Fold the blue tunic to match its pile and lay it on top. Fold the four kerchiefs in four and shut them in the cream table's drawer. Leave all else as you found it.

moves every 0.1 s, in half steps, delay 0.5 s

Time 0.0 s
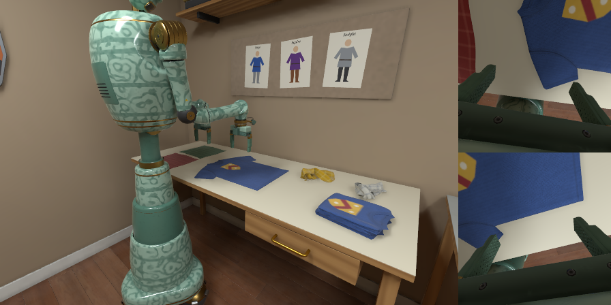C517 R513585536501600500571499430110e450532501 L456586585500600501571500429110e385523597

hold
R505492495500504498500 L497492504
R510482487501510494500 L495480509502500498500
R519468478503516490500 L492464517505498497500
R526454471506522489500 L486450524505498497500
R531448466504526486500 L486442526505498495500
R531448464504528484500e502502486 L484442528505496495500
R533448464504528484500 L484442528505496497500
R533448464504528486500 L486442526506498497500
R533448464504526486500 L486442528507498495500
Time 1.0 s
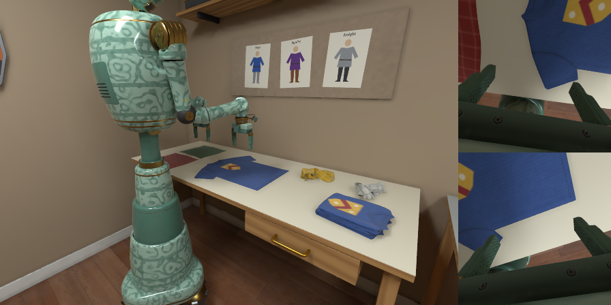C517 R517579532507600502563497422110e449532499 L454579588502600503571500430110e381523600

R531446464504526484500e509500493 L486440528505498495500
R531446464504528484500e511500493 L486442528505498497500
R531448464504528486500e515498496 L486442528505496497500
R533446464504526484500e516498498 L486442528506496497500
R534446462504526484500 L486442528506498497500e496472542
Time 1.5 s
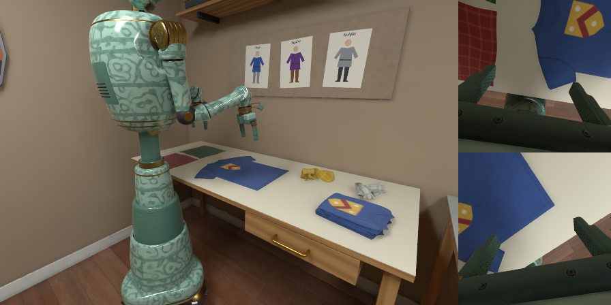C517 R525566523520598503541494409110e449533497 L450564595507599508573500432110e377522604

R532448462504526486500 L486442526505498495500e495456562
R531446464504528486500 L486442528505496495500e494440574
R531444464504528484500 L484442528505496497500e495438566
R532446462504528484500 L484440528505498497500e492442553
R527454465504524486500 L486448524505498497500e493444548
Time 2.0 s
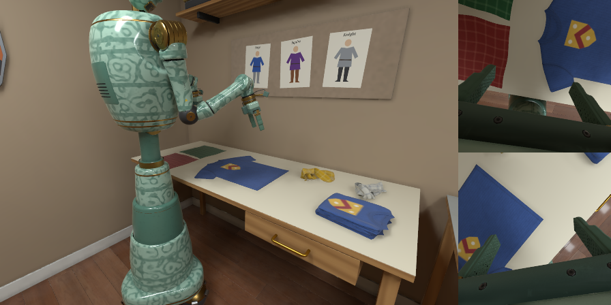C517 R534551513535594500516494401110e453532496 L446548603511598513575500434110e374519612

R520464473503518490500 L491462519e495454536
R512478486501510494500 L494478511500498498500e497474518
R505492495 L497490504
L498498500500500500500
hold
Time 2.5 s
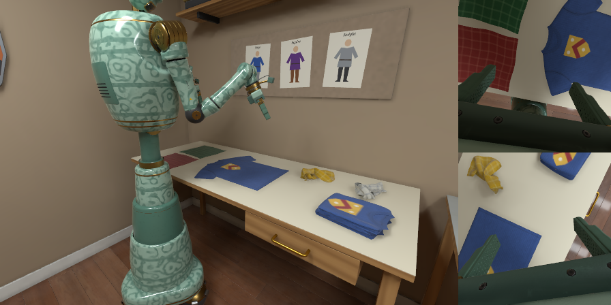C517 R543536503546588494489498401110e459531496 L442532611516597519576500435110e372505628

hold
B500498500
B499493501
B498485502
B497478503
B497471504
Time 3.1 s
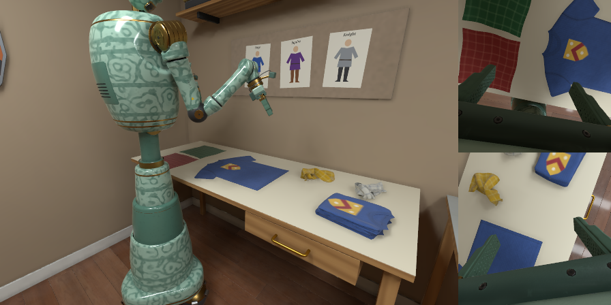C517 R545532500549587491483500401110e462530497 L441528613517597520577500436110e371498633

B496466505
B496461506
B495458507
B495456507
B495455506
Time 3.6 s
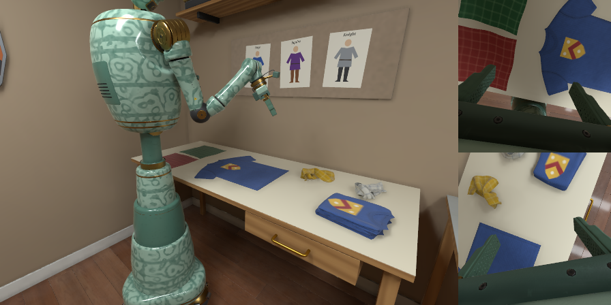C517 R550532495549587491484500401110e466530492 L445528608517597520577499437110e374498628

B495454506
B495456507
B496459506
B496464505
B496469505
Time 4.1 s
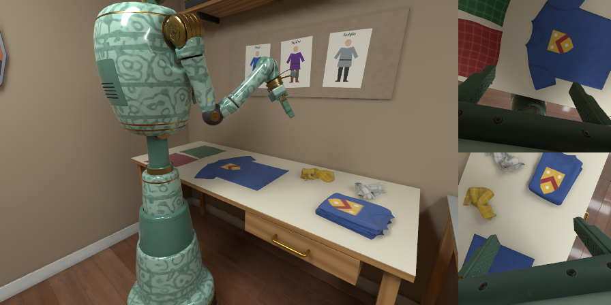C517 R565532481549587493486500401110e480530477 L457528591516597520579500439110e385498611

B497474504
B498481503
B499488502
hold
hold
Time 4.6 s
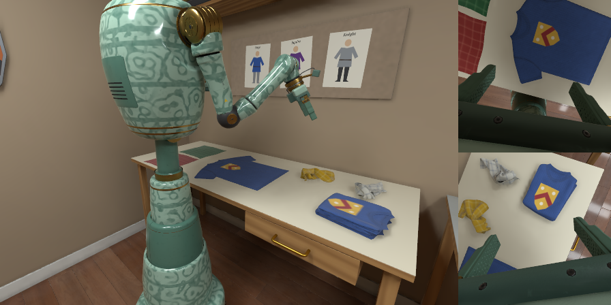C517 R580532467549587494488500401110e496530461 L471528575515597521580500440110e398498593

R495496503
hold
hold
hold
hold
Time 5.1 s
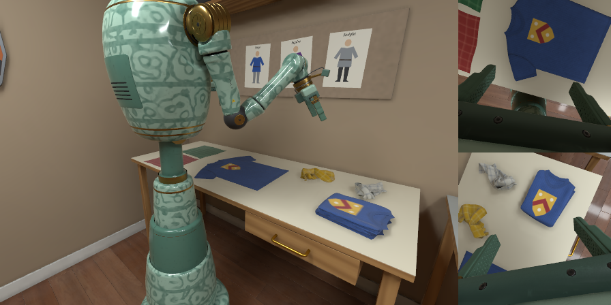C517 R585532463549587494489500401110e503530455 L475528570515597521581500441110e403498586

hold
hold
R500504500 L500504498e499490510
R500514498e500514500 L500514498e499482522
R500526500e500526500 L500524500e499486524
